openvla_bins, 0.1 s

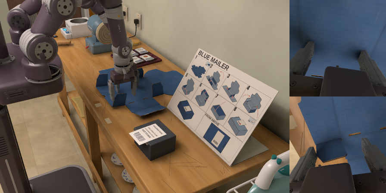R -98 -8 1297, -1 86 52, 89 -23 39, 94. L -89 -46 1446, 0 86 51, -89 24 -40, 93. Base. Camera 724, 0 -86 -52

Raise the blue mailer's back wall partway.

133 123 128 128 128 128 255 128 128 128 128 128 128 255 128 128 128
